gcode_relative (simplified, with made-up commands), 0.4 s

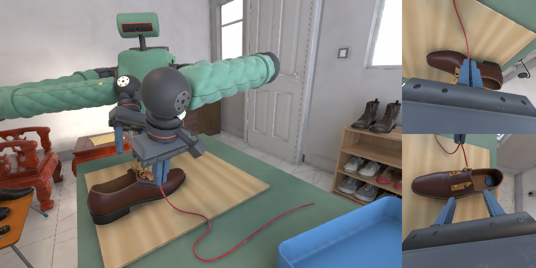R 765 79 127, 63 10 -77, 62 -66 42, 60. L 889 174 105, -24 -20 -95, 64 -77 0, 3. Base. Camera 1297 260 344, -95 3 -32, 5 100 -5

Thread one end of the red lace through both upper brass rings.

T2 G91 G1 X-3.6 Y0.5 Z1.0 A0.0 B0.0 C0.0 S6.0
